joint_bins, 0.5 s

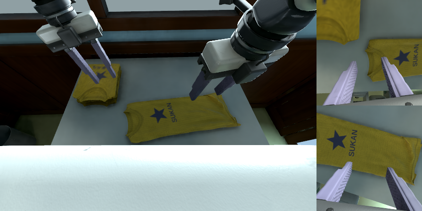R joints 118 45 -96 132 105 -85 72, 340 -141 978, 16 4 -99, 23 -97 0, 70. L joints 106 49 -96 103 113 -89 -110, 424 184 958, -12 -19 -97, 29 -94 15, 50. Torso joints 305. Base. Head 0 60. Camera 137 0 1257, 50 0 -87, 0 -100 0

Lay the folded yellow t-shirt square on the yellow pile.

128 128 129 128 128 128 127 140 128 129 128 129 128 128 127 100 128 132 128 115 128 128
